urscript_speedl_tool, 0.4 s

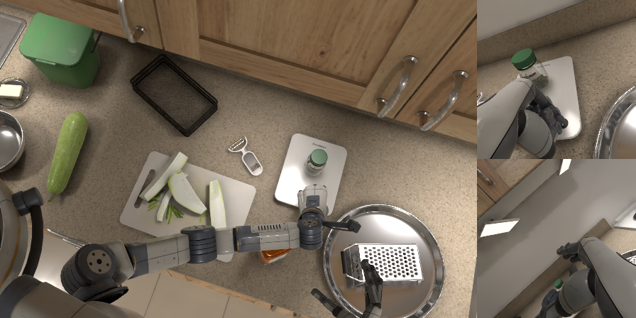R 247 964 105, -46 14 88, 87 -13 48, 96, tips 15 -12 123, 21 106 124, 4 106 125, -13 107 122, -28 104 102. L 282 1249 340, 30 95 7, -1 8 -100, 0, tips 21 -44 80, 17 -48 124, 6 -44 74, -10 -40 66, -22 -39 60. Camera 1281, 4 93 35, 100 -4 0

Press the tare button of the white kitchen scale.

speedl(in_tool([0.000, 0.000, 0.000, 0.00, 0.00, 0.00]), a=5) # right
rq_move(0) # right
set_thumb([0.000, 0.000, 0.000]) # right
set_index([0.000, 0.000, 0.000]) # right
set_middle([0.000, 0.000, 0.000]) # right
set_ring([0.000, 0.000, 0.000]) # right
set_little([0.000, 0.000, 0.000]) # right
speedl(in_tool([-0.007, 0.002, 0.018, 0.00, 0.00, 0.00]), a=5) # left
rq_move(255) # left
set_thumb([0.000, 0.000, 0.000]) # left
set_index([-0.002, -0.007, 0.004]) # left
set_middle([0.000, 0.000, 0.000]) # left
set_ring([0.000, 0.000, 0.000]) # left
set_little([0.000, 0.000, 0.000]) # left
